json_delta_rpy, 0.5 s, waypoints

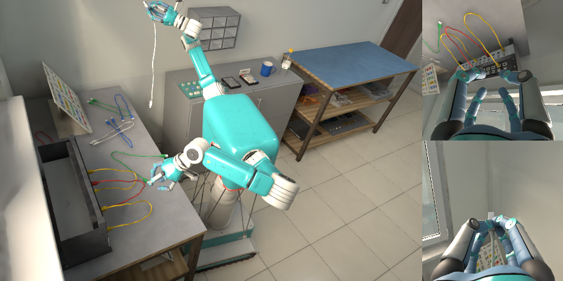R 375 -404 685, 83 -49 28, -18 -70 -69, 3, tips 0 -2 120, 6 0 122, 0 14 122, -16 0 122. L 479 292 324, 54 -21 -82, -31 85 -42, 36, tips 0 25 123, 25 0 123, 0 -25 123, -25 0 123. Base. Camera 644 985 1164, -34 -68 -66, -93 32 14

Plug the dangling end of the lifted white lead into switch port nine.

{"right": {"position": {"x": -0.5, "y": -0.9, "z": -0.1}, "grip": 0.00, "thumb": {"thumb_x": 0.0, "thumb_y": 13.3, "thumb_z": -9.3}, "index": {"index_x": -26.3, "index_y": 0.0, "index_z": -20.2}, "middle": {"middle_x": 0.0, "middle_y": -25.0, "middle_z": -17.0}, "ring": {"ring_x": 27.0, "ring_y": 0.0, "ring_z": -18.0}}, "left": {"position": {"x": 0.1, "y": -0.1, "z": 0.1}, "index": {"index_x": 0.1, "index_y": 0.0, "index_z": 0.0}, "middle": {"middle_x": 0.0, "middle_y": -0.1, "middle_z": -0.1}, "ring": {"ring_x": -0.1, "ring_y": 0.0, "ring_z": 0.0}}}
